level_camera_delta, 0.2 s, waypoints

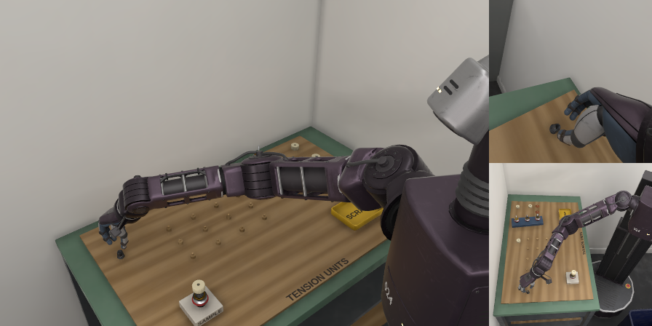R -322 776 768, 1 100 1, -86 0 51, 25, tips 12 20 105, 20 58 105, 5 58 105, -8 34 55, -18 33 50. Base. Camera 837, -1 58 81, 100 2 0

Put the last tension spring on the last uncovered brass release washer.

R498507500499498501499t500500500i500500500r500500500l500500500 B500500500
